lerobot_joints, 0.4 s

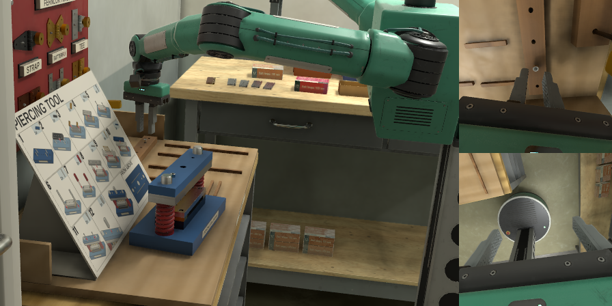R joints 120 51 -86 124 -59 101 -104, 409 -204 341, 0 1 -100, 0 -100 -1, 110. L joints 98 11 -113 67 -74 74 -51, 702 33 74, 0 -1 -100, 97 -23 0, 23. Torso joints 614. Base. Camera 253 1670 566, 13 -94 -31, -99 -16 6
{"right_j1.pos": 119.7, "right_j2.pos": 51.3, "right_j3.pos": -85.9, "right_j4.pos": 123.5, "right_j5.pos": -59.3, "right_j6.pos": 101.2, "right_j7.pos": -103.9, "right_grip.pos": 100, "left_j1.pos": 98.0, "left_j2.pos": 10.6, "left_j3.pos": -112.6, "left_j4.pos": 66.6, "left_j5.pos": -73.7, "left_j6.pos": 73.8, "left_j7.pos": -51.1, "left_grip.pos": 21, "t1.pos": 613.5, "forward.pos": 0.0, "left.pos": 0.0, "turn_left.pos": 0.0}

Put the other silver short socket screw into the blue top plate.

{"right_j1.pos": 119.7, "right_j2.pos": 51.3, "right_j3.pos": -85.9, "right_j4.pos": 123.5, "right_j5.pos": -59.3, "right_j6.pos": 101.2, "right_j7.pos": -103.9, "right_grip.pos": 100, "left_j1.pos": 98.0, "left_j2.pos": 10.9, "left_j3.pos": -112.6, "left_j4.pos": 66.8, "left_j5.pos": -73.7, "left_j6.pos": 73.8, "left_j7.pos": -51.2, "left_grip.pos": 20, "t1.pos": 613.5, "forward.pos": 0.0, "left.pos": 0.0, "turn_left.pos": 0.0}
